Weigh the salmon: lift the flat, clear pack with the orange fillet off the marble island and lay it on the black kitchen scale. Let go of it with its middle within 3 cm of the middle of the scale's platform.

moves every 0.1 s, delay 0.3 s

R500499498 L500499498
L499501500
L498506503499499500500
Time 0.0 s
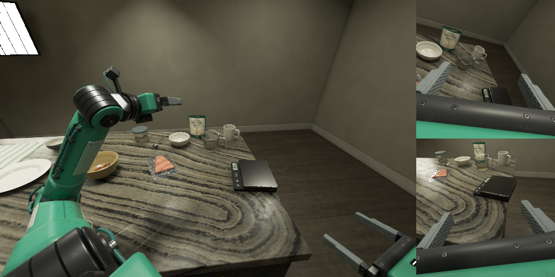C528 R581595313463523590591489541110e599650200 L463542383542526587589467467110e384600333

L496514508497497501500
L493522514495496502500
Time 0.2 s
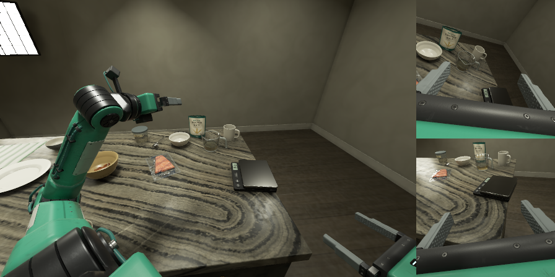C528 R581595313463523590591489541110e599650200 L463542383542526587589467467110e384600333

L489530520492494502500
L487537524490492503500
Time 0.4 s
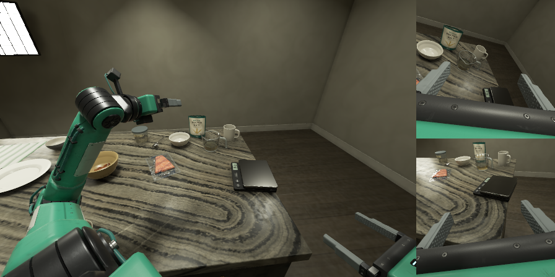C528 R581595313463523590591489541110e599650200 L462544385541528587589467469110e384602333

L486541526488491504500
L486541527487490504500
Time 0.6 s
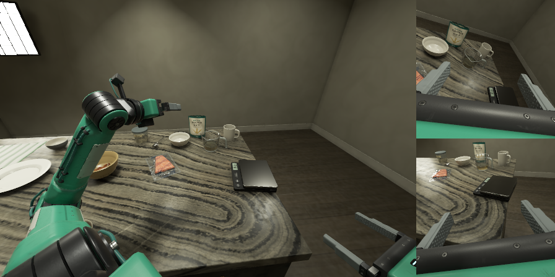C528 R581595313463523590591489540110e599650200 L460550389537532587591467473110e384604331

L486540526487489504500
L486538524487489504500
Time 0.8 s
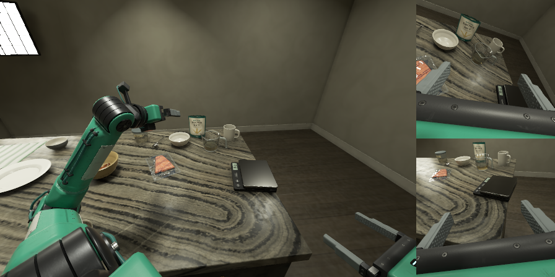C528 R581595313463523590591489540110e599650200 L457559395531541586593467482110e384607329

L486537524487489504500
L486536523487489504500
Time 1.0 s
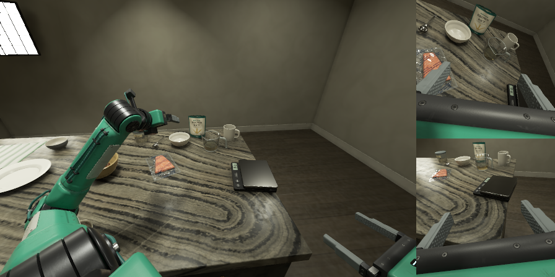C528 R581595313463523590591489540110e599650200 L454568401523550583595469493110e383607328

L487536522487489504500
L487536523486489504500e499480511
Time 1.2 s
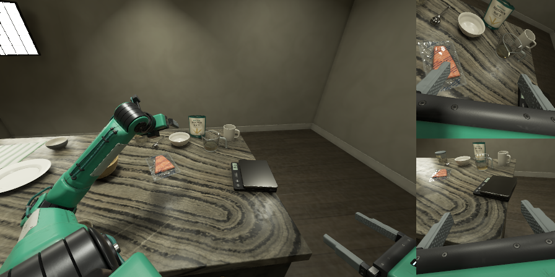C528 R581595313463523590591489540110e599650200 L451577407514559579596472504110e381605328

L487537523486489504500
L487537522487490503500
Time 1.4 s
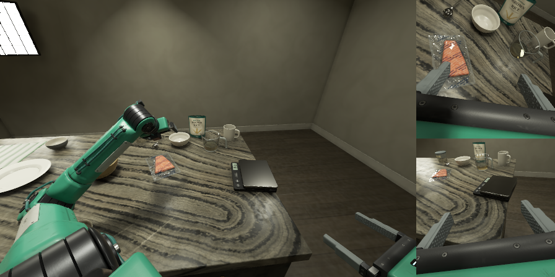C528 R581595313463523590591489540110e599650199 L448586412506567574596475515110e380602329

L487538523487490503500
L486540523488490504500e509482517
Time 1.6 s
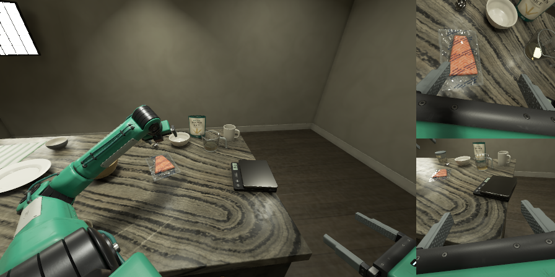C528 R581595313463523590591489540110e599650199 L445595418498575566595481525110e380597331

L486540522489491503500e517504516
L488542521490492502500e524520516
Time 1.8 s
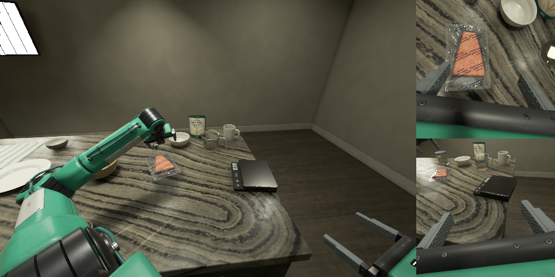C528 R581595313463523590591489540110e599650199 L442604423491581557593486534110e380592334

L490539518492494502500
L493534514496497502500
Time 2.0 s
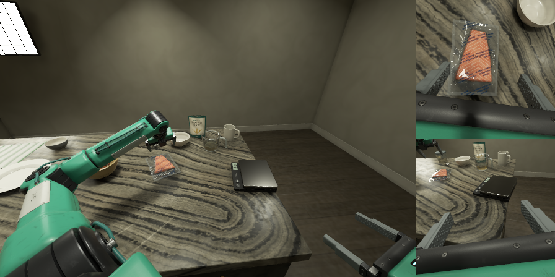C528 R581595313463523590591489540110e599650199 L438613429483586549590493543110e382587337

L496524509499499501500
R500499498 L498515504
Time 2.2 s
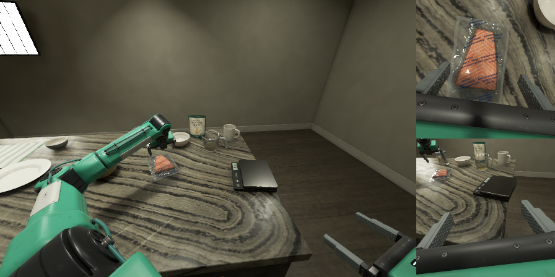C528 R581595313463523590591489540110e599650199 L435622433479589541587498548110e386591340

L499507501
L500502500
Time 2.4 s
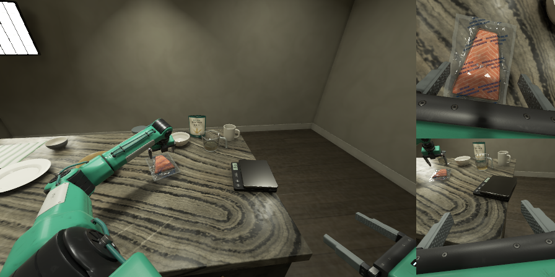C529 R581595313463523590591489540110e599650199 L434630436477590538587501550110e390594342

hold
hold
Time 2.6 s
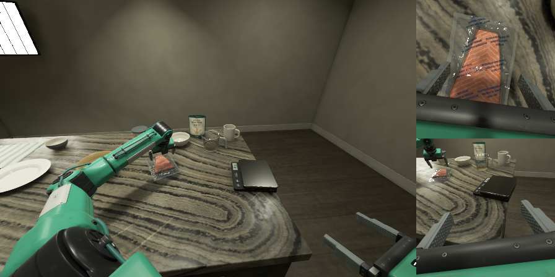C528 R581595313463523590591489540110e599650199 L433633437477590538587501550110e391596342

hold
hold
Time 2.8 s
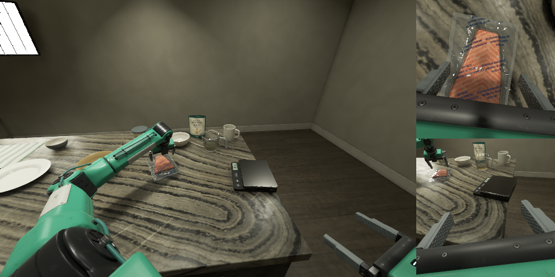C528 R581595313463523590591489540110e599650199 L433633438477590538587500550110e391596342

L500498498
L500497497
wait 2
L500498498
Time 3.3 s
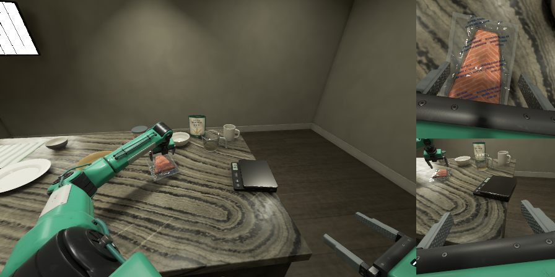C528 R581595313463523590591489540110e599650199 L433633438478590538587500550110e391597342

hold
hold
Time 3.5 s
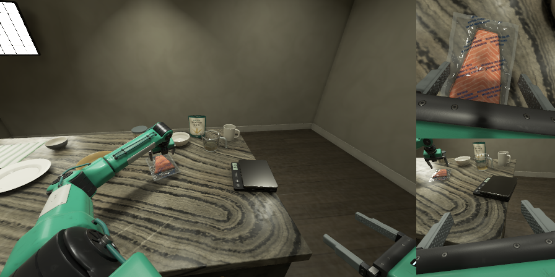C528 R581595313463523590591489541110e599650199 L433633437478590538587500550110e391596342

L498501499
L496505500
L494513500500500499500
L494520500
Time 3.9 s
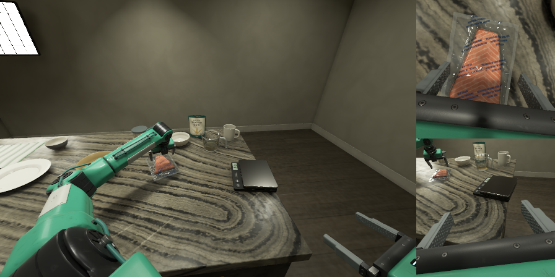C528 R581595313463523590591489540110e599650199 L433633437478590538587500550110e391596342

L495523500
L498523500499500500500
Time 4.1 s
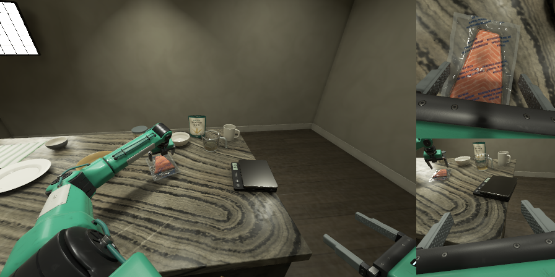C528 R581595313463523590591489540110e599650199 L432635438478590538587500550110e390596342

L500517499
L500510499
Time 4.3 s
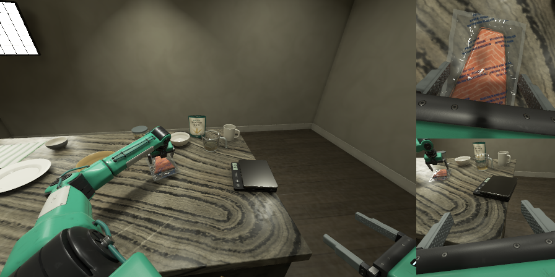C528 R581595313463523590591489541110e599650199 L431640438478590538587500550110e390597341

L500503498
hold
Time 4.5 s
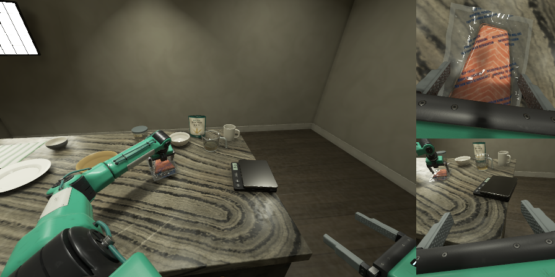C528 R581595313463523590591489540110e599650199 L430645438478590537587500550110e390599340

hold
hold
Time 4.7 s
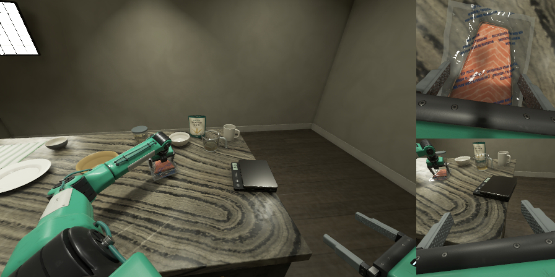C528 R581595313463523590591489540110e599650200 L430646438478590537587500550110e391600340

L500503498
L500504499500500499490
L500504499500500499490
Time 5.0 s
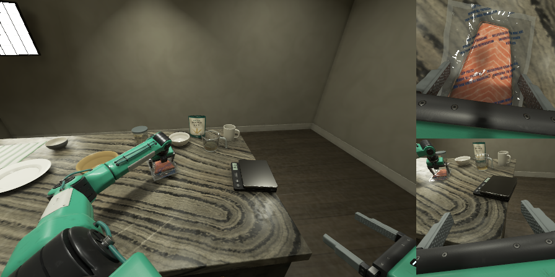C528 R581595313463523590591489540110e599650200 L430646438478590537587500550110e391600340

L500504499500500499490
L500504499500500499490
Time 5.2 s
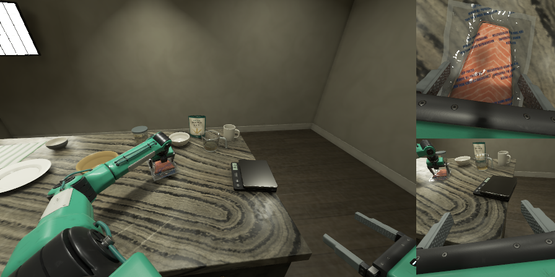C528 R581595313463523590591489540110e599650200 L430646438478590537587501550107e391600341

L500504499500500499490
L500503499500500499490
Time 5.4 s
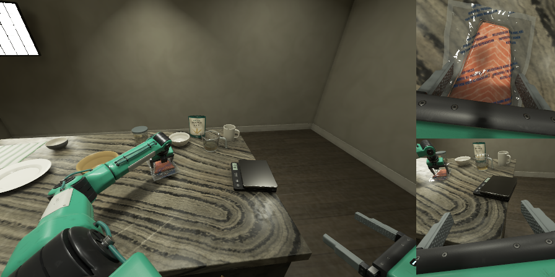C528 R581595313463523590591489540110e599650200 L430646439478590537586500550101e391600341

L500503498500500499490
L500503498500500500490
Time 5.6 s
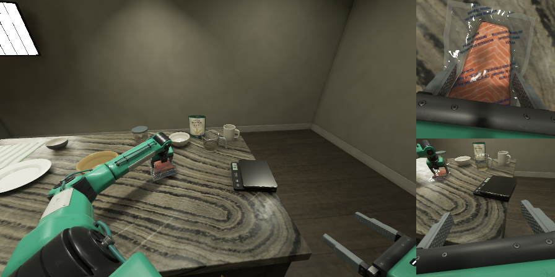C528 R581595313463523590591489540110e599650200 L430646439478590537586500550084e391600341

L500503499500501500490
L500503499500501499490
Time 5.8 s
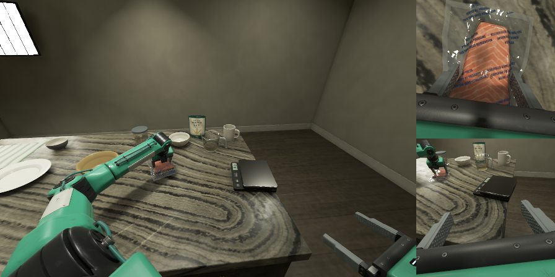C528 R581595313463523590591489540110e599650200 L430646439478590537586500550076e391600341

L500503499500500499490
L500503499500500500490
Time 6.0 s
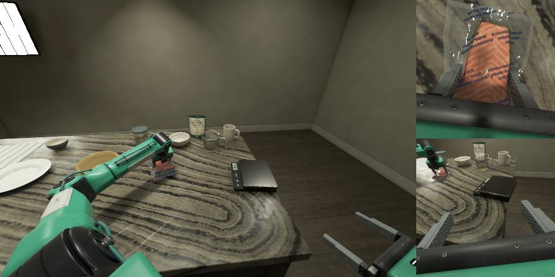C528 R581595313463523590591489540110e599650200 L430646438478590538586500550069e391600341

L501503499499500500491
hold
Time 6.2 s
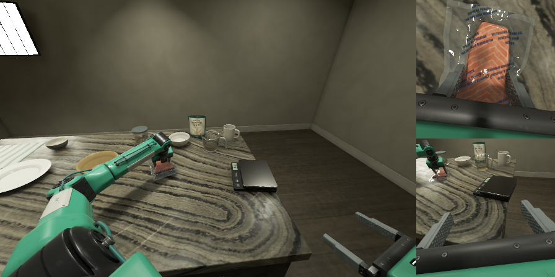C528 R581595313463523590591489540110e599650200 L430646439478590538587500550062e390600340

L500503498
hold
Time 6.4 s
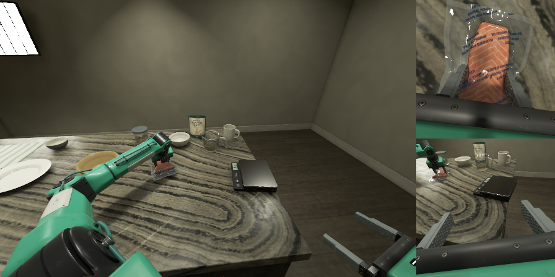C528 R581595313463523590591489540110e599650200 L430646439478590538587500550057e391600340

hold
hold
